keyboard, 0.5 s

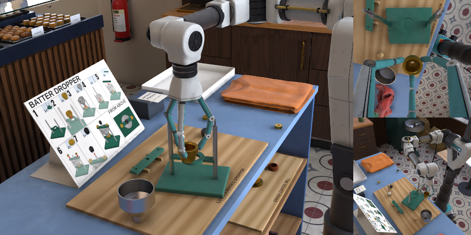R 2 571 1005, -1 100 0, 72 0 -70, 48, tips 0 -29 198, 27 16 199, -27 15 199. Base. Camera 765, -2 43 90, 100 5 0

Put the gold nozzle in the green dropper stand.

> d10 r9 w94 x15
